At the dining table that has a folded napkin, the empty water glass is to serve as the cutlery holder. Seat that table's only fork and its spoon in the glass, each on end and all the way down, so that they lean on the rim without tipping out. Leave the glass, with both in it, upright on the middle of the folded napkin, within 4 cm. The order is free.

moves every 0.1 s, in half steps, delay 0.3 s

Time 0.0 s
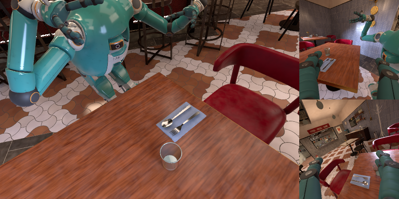C548 R446547373593507464464536414126t500425646i512574647m488574647e369605359 L529594469438508422422501562126t500575645i512426647m488426647e524642549

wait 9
R503502497t500501500i500499500m500499500
R514510485506504500500t500509500i500491500m500491500
R529520472513508501500t500512500i500488500m500488500
R544530456520512502500t500511500i500489500m500489500
R555538444524516503500t500508499i500490499m500490499
R561542440527518503500t500507500i500489500m500489500
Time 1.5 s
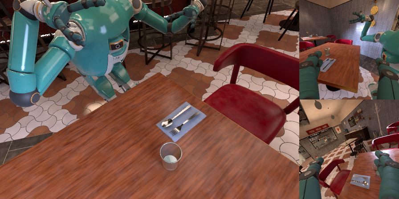C548 R450551368592510461461541418112t500435646i512564647m488564647e369606359 L529594469438508422422501562126t500575645i512426647m488426647e524642549

R563544438528520505500t500506500i500489500m500489500
R562548443530522503500t500506500i500488500m500488500
R558552453530520503500t500507500i500489497m500489497
R555556464530520503500t500508499i500489492m500489492
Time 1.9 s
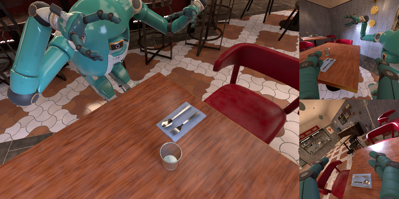C548 R462559356586521453450553432093t500442646i512553647m488553647e368602359 L529594469438508422422501562126t500575645i512426647m488426647e524642549

R553558475530520503500t500508499i500488486m500488486
R546558488530520503500t500509498i500488487m500488487
R541562494530522503500t500509494i500489491m500489491e522448494
R538566500531522505500t500509491i500489496m500489496e542472487
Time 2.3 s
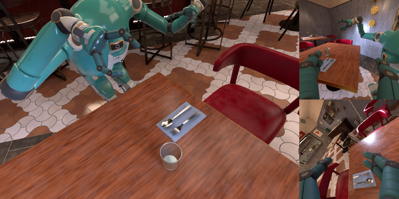C548 R474572348578534447440565454070t500451645i512538640m488538640e370592357 L529594469438508422422501562126t500575645i512426647m488426647e524642549

R536566506531520505500t500511487i500490499m500490499
R534568513530520503500t500511489i500494499m500494499
R533570520530520503500t500509493i500495500m500495500
R532570524530518503500t500507497
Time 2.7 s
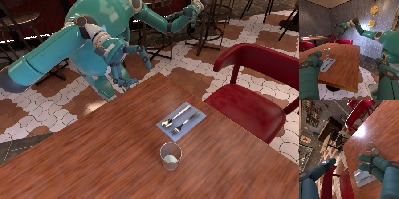C548 R484588348566551445432571484041t500465634i512523631m488523631e379586355 L529594469438508422422501562126t500575645i512426647m488426647e524641549

R531570526530518506500t500506500
R531572526530520506500t500505500
R531572526530520503500
R531570526530520503500t500505499i500497499m500497499
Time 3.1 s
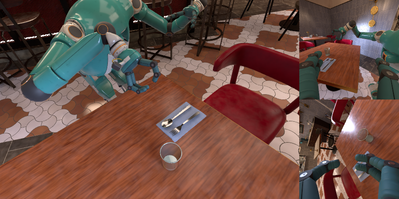C548 R491604354556565449429570511028t500474629i512520631m488520631e395596353 L529594469438508422422501562126t500575645i512426647m488426647e524641549

R531570526530520503500t500501500i500499500m500499500
R531570526530520503500t500503499i500497499m500497499
R529572524531520505500t500501500i500501500m500501500
R529570524531520505500
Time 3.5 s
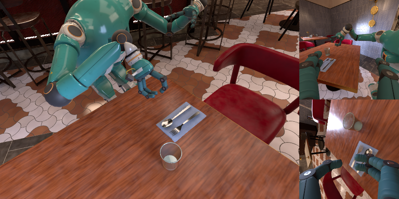C548 R497621360547577458431562537023t500478629i512518630m488518630e407606355 L529594469438508422422501562126t500575645i512426647m488426647e524641549

R529572524528520505500t500501501
R528568523527518503500
R526560522526516502500
R520548516520514502500
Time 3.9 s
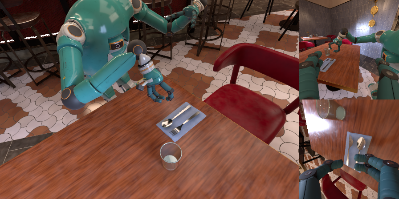C548 R504637366539587470437549560023t500479629i512519630m488519630e416615360 L529594469438508422422501562126t500575645i512426647m488426647e524641549

R515534511514510502500
R507516507
hold
R499500499
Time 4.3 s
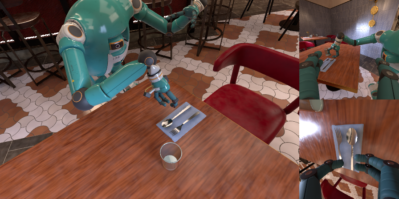C548 R508646369535591479442538572022t500480630i512519630m488519630e420621363 L529594469438508422422501562126t500575645i512426647m488426647e524641549

hold
hold
hold
R503508497506500505500
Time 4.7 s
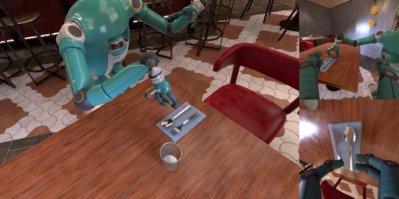C548 R508647369535591479442539572022t500480630i512519630m488519630e420621363 L529594469438508422422501562126t500575645i512426647m488426647e524641549

R507518496510500512500
R510524493513500518500
R511528491515500519500
R511530491516502521500
R511530491515502522500
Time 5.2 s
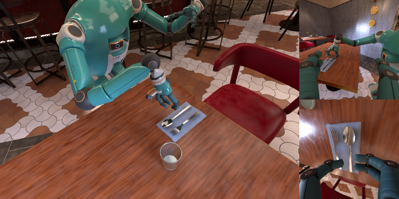C548 R509650368527595485439529574022t500480630i512519630m488519630e424621364 L529594469438508422422501562126t500575645i512426647m488426647e524641549

R512530490515500522500
R511530491516500521500
R508530491515500516500
R507530493512500514500
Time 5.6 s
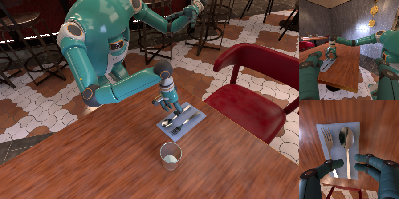C548 R510656367513599496437511577022t500480630i512519630m488519630e432619368 L529594469438508422422501562126t500575645i512426647m488426647e524641549

R503528497506500508500
R503522500
R500514500
hold
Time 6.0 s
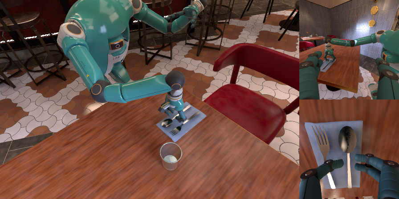C548 R512663366500600506436495577022t500480630i512519630m488519630e439618371 L529594469438508422422501562126t500575645i512426647m488426647e524641549

hold
Rt500505500i500495500m500495500
hold
Rt500505500i500495500m500495500
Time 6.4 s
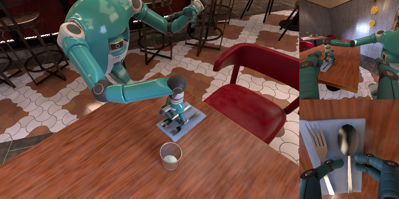C548 R512665366500600506436495577022t500480629i512519630m488519630e438618371 L529594469438508422422501562126t500575645i512426647m488426647e524641549

Rt500503500i500495500m500495500
Rt500503500i500495500m500495500
Ri500495500m500495500
Rt500503500i500495500m500495500
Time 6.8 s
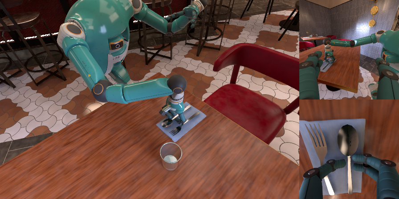C548 R512665366500600506436495577012t500485629i512514630m488514630e438619371 L529594469438508422422501562126t500575645i512426647m488426647e524641549

Rt500504500i500495500m500495500
Rt500504500i500495500m500495500
Rt500499500i500498500m500499500
Rt500501499i500499499m500498499
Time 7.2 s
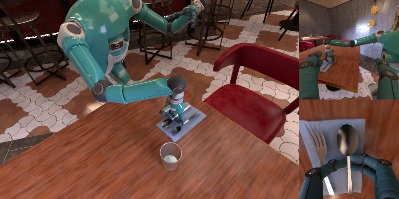C548 R512665366500600506436495577003t500488629i512508631m488508631e438619371 L529594469438508422422501562126t500575645i512426647m488426647e524641549

Rt500502498i500498498m500498498
R501498499t500503498
R501490499t500504498m500497498
R499478501497500497500i500498499
R497466503493502493500m500497499
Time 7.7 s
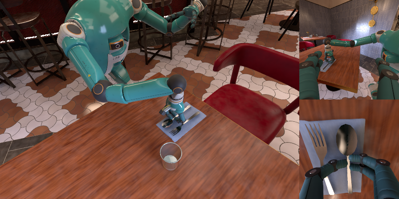C548 R512665365500600506436495577002t500488629i512507630m488508631e438618371 L529594469438508422422501562126t500575645i512426647m488426647e524641549

R496464502493502490500e481486479
R496466502493500490500e479482478
R496476502494500495500
R499488501497500497500
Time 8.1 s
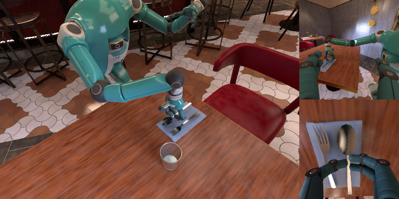C548 R511659366504600502437501577001t500489629i512507630m488508631e436616368 L529594469438508422422501562126t500575645i512426647m488426647e524642549

hold
hold
R498488490495498506500
R496472477488494510500e513464495
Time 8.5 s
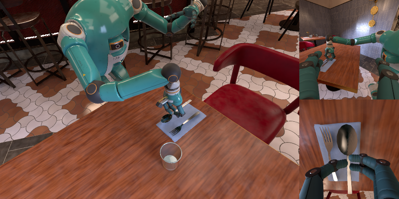C548 R511656366508600499437506577001t500489629i512507630m488508631e434615367 L529594469438508422422501562126t500575645i512426647m488426647e524642549

R494456465481490515500e515438490
R491446456475490518500e519422491
R491442451472490521500e520420496
R491440448472488521500e521420501
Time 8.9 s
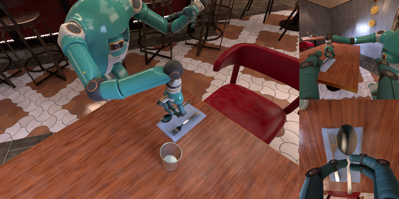C548 R510650361501600490433508574001t500489629i512507630m488508631e437607366 L529594469438508422422501562126t500575645i512426647m488426647e524642549

R490442449472488521500e520426505
R490438449471488522500e520428511
R490442449471488522500e520434513
R492442449471488522500e518440516
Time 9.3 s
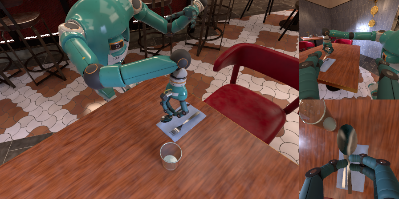C548 R508637349487594469425511565001t500489629i512507630m488508631e441590366 L529594469438508422422501562126t500575645i512426647m488426647e524642549

R491444448472488521500e513446515
R491448448472488521500
R490452447471488522500
R490458449470486521500
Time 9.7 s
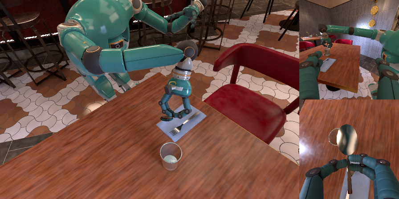C548 R506624337476582448418511556001t500489629i512507630m488508631e444577369 L529594469438508422422501562126t500575645i512426647m488426647e524642549

R490462447470486521500
R490468447472488521500
R490478447472488521500
R488488445471488522500
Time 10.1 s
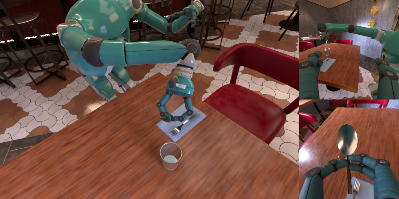C548 R503612323470561427410507544001t500489629i512507630m488508631e446573370 L529594469438508422422501562126t500575645i512426647m488426647e524642549

R488492445472488521500
R490496449475490518500
R491498459479492513500
R495498473485494510500
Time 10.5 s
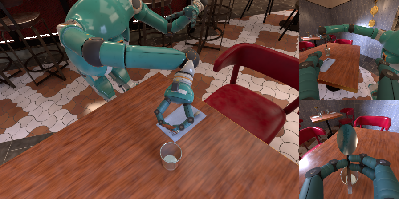C548 R500609311469540414406501535001t500489629i512507630m488508631e445573370 L529594469438508422422501562126t500575645i512426647m488426647e524642549

R498498487493496504500
hold
hold
hold
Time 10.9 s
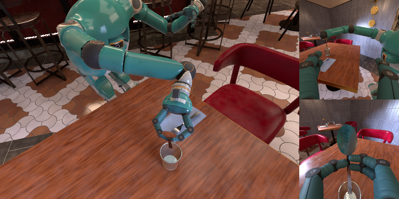C548 R499608306470530409405498531001t500489629i512507630m488508631e444575369 L529594469438508422422501562126t500575645i512426647m488426647e524642549

R500520500
R500542500503502500500m500496497
R501558501506502500500
R503562503507502498500
R503564503507502498500
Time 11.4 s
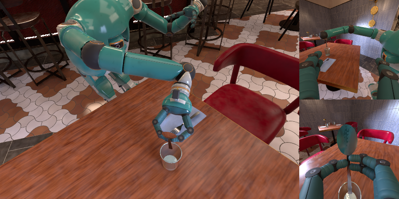C548 R499611306470530410405498531001t500489629i512507630m488508631e445577369 L529594469438508422422501562126t500575645i512426647m488426647e524642549

R503564503507502498500
R501558501506502500500
R500546503506500500500
R500534503
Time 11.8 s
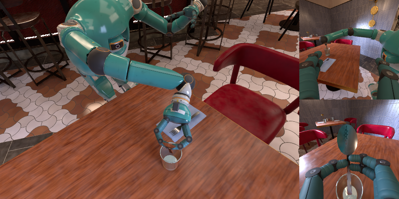C548 R500625306468535412406497533001t500488629i512507630m488507630e448585370 L529594469438508422422501562126t500575645i512426647m488426647e524642549

R501528501503500500500
R500516500
hold
hold
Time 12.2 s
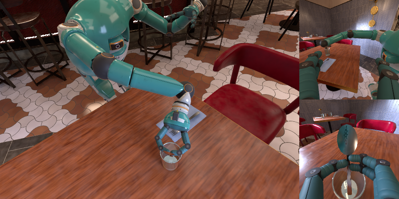C548 R500635307468538413406496533001t500488629i512507630m488507630e449589371 L529594469438508422422501562126t500575645i512426647m488426647e524642549

hold
Rt500503499i500499500m500497499
Rt500501500m500499500
Rt500499500i500501500m500501500
